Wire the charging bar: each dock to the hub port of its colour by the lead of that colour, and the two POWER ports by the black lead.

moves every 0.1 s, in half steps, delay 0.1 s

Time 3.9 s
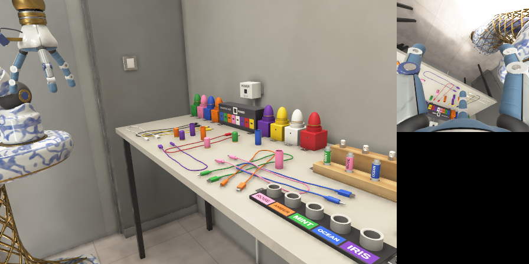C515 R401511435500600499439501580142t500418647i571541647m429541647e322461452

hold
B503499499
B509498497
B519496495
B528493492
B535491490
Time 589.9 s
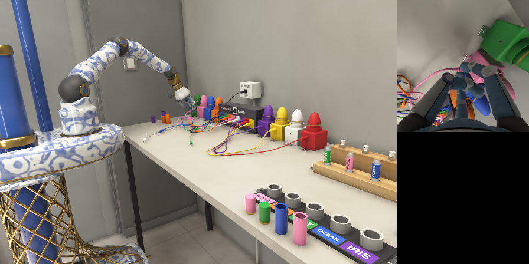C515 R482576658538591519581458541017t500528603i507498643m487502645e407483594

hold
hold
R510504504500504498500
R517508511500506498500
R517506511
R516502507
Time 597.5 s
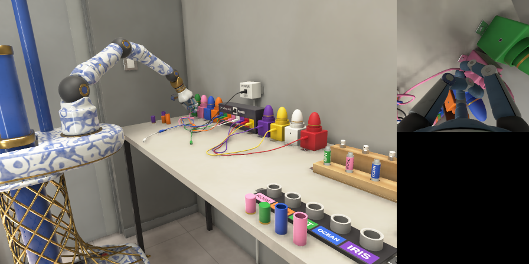C515 R487578659540588524576453544015t500528602i509497643m492497642e410485594

Rm515500492
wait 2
R508500504
R516500509
R521498513
R525498515
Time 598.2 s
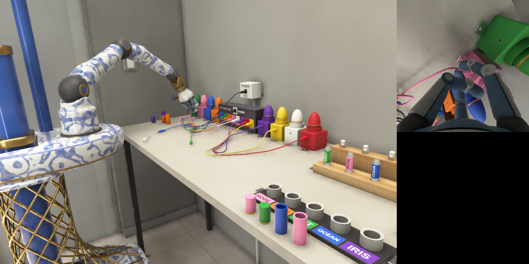C515 R488578660540589523577454545018t500528602i509493642m492493640e411487595

R527500515
R529500515
R533500518
R535500518
R527504515
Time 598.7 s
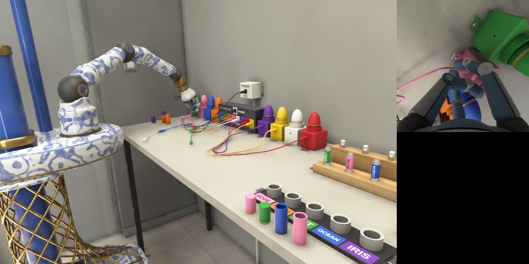C515 R492578662539589523577454545027t500529602i508484637m491484635e414491595

hold
hold
hold
R506502500
R488502491
R479502485
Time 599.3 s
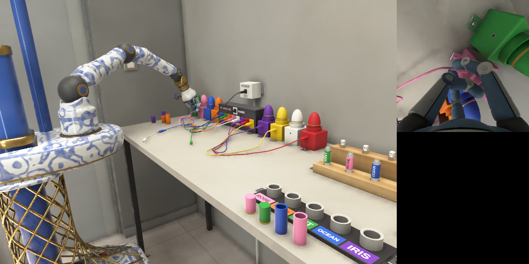C515 R491578662540589523577454545025t500528602i509486639m492486637e413488595

R475500485
R484500489i485505494m515503493
R492500496i483499491m515497490
Ri483496490m516494489
R496500498
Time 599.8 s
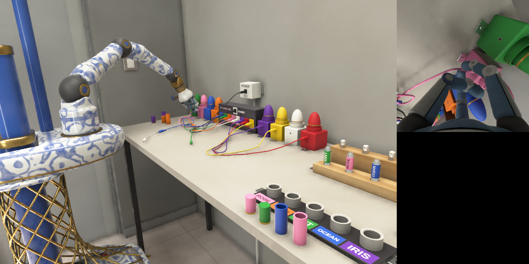C515 R487578660541588524576453544014t500529602i510500644m493500642e410485594

Ri504503499m494504501
Ri511507499m488507500
Rm489507499
Ri512507499m487508500
Ri505505502m493506503
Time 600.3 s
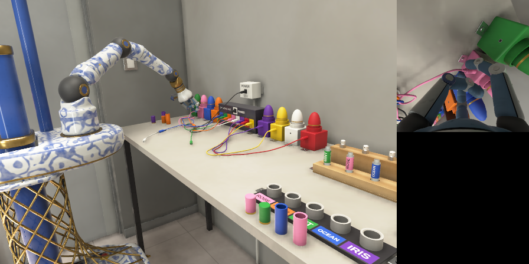C515 R487578659540588524576453544029t500528602i520506643m482507641e410485594

Ri500504503m498504505
Ri497502503m502501504
Rm504500502
hold
hold
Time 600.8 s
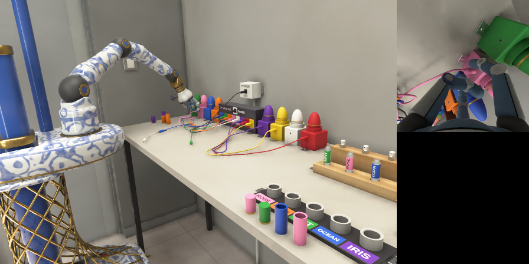C515 R487578659540588524576453544032t500529602i519510646m481510646e410485594

R486482491500506500500
R473466481500516502500
R466456462500534504500
R471458447498550504500
R481466437498560506500
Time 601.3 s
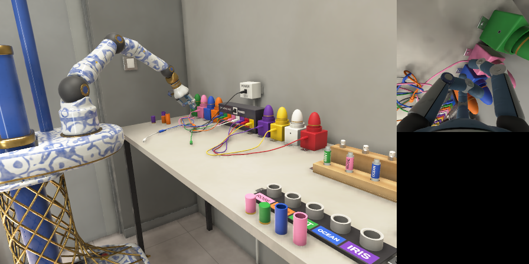C515 R481570652543589514585455526031t500529602i519510646m482510646e400478594

R493476434498566506500
R503486436500566508500
R507490436500568508500
R509492436500568506500e499522514
R511494438502566506500e507522512
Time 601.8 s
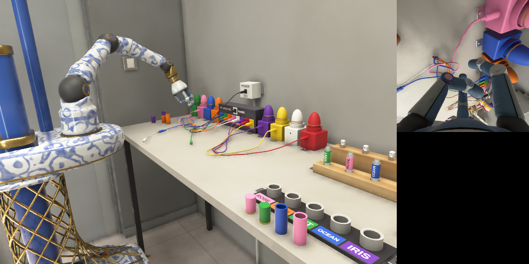C515 R481566634538592489588461473031t500528602i519510646m482510646e396480596

R513494439502564506500
R515494435504564506500
R515498431504564506500
R515502429504564506500
R515516431504562504500
